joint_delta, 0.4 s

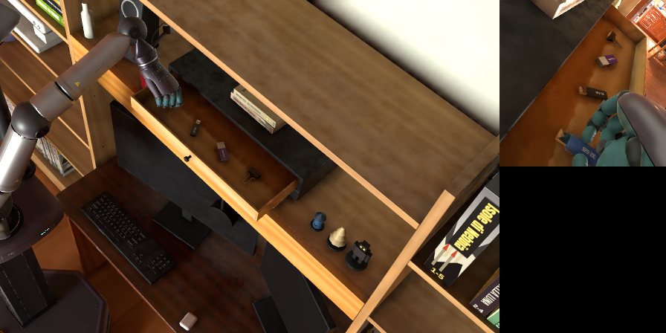R joints -73 30 19 36 -49 104 70, 255 516 1583, 1 2 -100, 100 4 1, 5, tips 18 32 107, 18 60 108, 7 44 68, -10 40 60, -21 41 54. Torso joints 928. Camera 1120 -204 2909, -34 46 -82, 70 71 10

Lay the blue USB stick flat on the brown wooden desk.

R492483495469491492499495t500506497i501492496m500500496r500501497l499501497
